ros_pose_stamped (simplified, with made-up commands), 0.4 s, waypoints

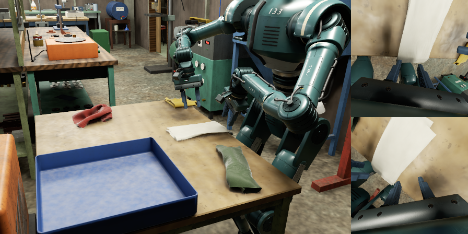R 306 -166 73, -10 25 -96, 76 -60 -23, 46. L 220 -21 54, -3 -40 -92, -1 -92 40, 42. Base. Camera 873 958 518, -37 -85 -37, -92 40 2
right_pose: {position: {x: 0.3058, y: -0.1655, z: 0.0726}, orientation: {x: -0.895, y: -0.424, z: -0.009, w: 0.135}}
right_gripper: {position: 0.0456}
left_pose: {position: {x: 0.2204, y: -0.0207, z: 0.0538}, orientation: {x: 0.979, y: -0.010, z: -0.012, w: 0.205}}
left_gripper: {position: 0.0419}
base: {forward: 0.0000, left: 0.0000, turn_left: 0.000}

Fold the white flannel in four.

right_pose: {position: {x: 0.2682, y: -0.1750, z: 0.0739}, orientation: {x: -0.952, y: -0.220, z: -0.019, w: 0.212}}
left_pose: {position: {x: 0.2166, y: -0.0076, z: 0.0522}, orientation: {x: 0.963, y: -0.016, z: -0.020, w: 0.268}}
base: {forward: 0.0002, left: 0.0000, turn_left: 0.000}
